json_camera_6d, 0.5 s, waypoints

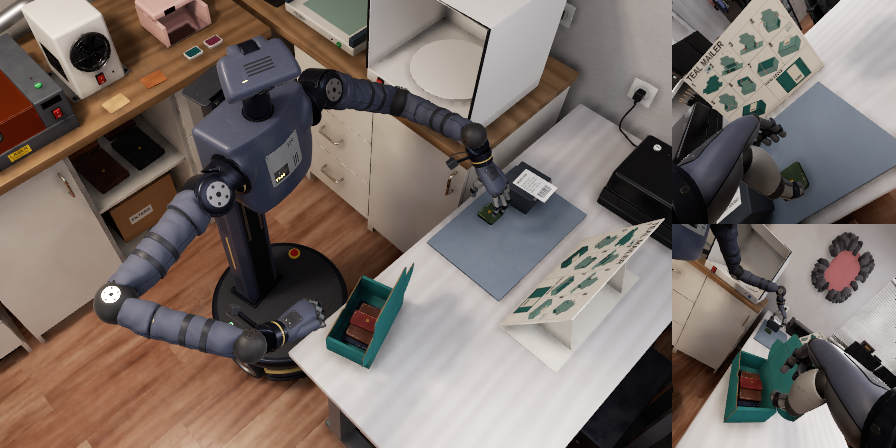R -58 228 1501, 33 28 90, 68 -73 -2, 17, tips 15 24 125, 15 69 125, 6 43 75, -10 40 66, -22 39 59. L 442 -62 1849, 1 57 82, -63 -63 45, 75, tips 15 -2 125, 21 -92 126, 4 -91 125, -13 -92 121, -28 -94 107. Base. Camera 2418, -1 -57 -82
{"right": {"position": [-0.058, 0.228, 1.501], "rotation": [-0.657, -0.619, 0.431, 0.679, -0.734, -0.018], "gripper": 0.017, "thumb": [0.015, 0.024, 0.125], "index": [0.015, 0.069, 0.125], "middle": [0.006, 0.043, 0.075], "ring": [-0.010, 0.040, 0.066], "little": [-0.022, 0.039, 0.059]}, "left": {"position": [0.442, -0.062, 1.849], "rotation": [-0.773, 0.528, -0.352, -0.634, -0.632, 0.446], "gripper": 0.075, "thumb": [0.015, -0.002, 0.125], "index": [0.021, -0.092, 0.126], "middle": [0.004, -0.091, 0.125], "ring": [-0.013, -0.092, 0.121], "little": [-0.028, -0.094, 0.107]}, "base": [0.000, 0.000, 0.000]}

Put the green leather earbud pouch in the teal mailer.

{"right": {"position": [-0.058, 0.228, 1.501], "rotation": [-0.660, -0.616, 0.429, 0.678, -0.735, -0.011], "gripper": 0.017, "thumb": [0.015, 0.025, 0.124], "index": [0.015, 0.069, 0.125], "middle": [0.006, 0.043, 0.075], "ring": [-0.010, 0.040, 0.066], "little": [-0.021, 0.039, 0.059]}, "left": {"position": [0.483, -0.067, 1.912], "rotation": [-0.727, 0.571, -0.382, -0.687, -0.593, 0.420], "gripper": 0.074, "thumb": [0.015, -0.002, 0.125], "index": [0.021, -0.092, 0.125], "middle": [0.004, -0.091, 0.125], "ring": [-0.013, -0.092, 0.121], "little": [-0.028, -0.094, 0.108]}, "base": [0.000, 0.000, 0.000]}
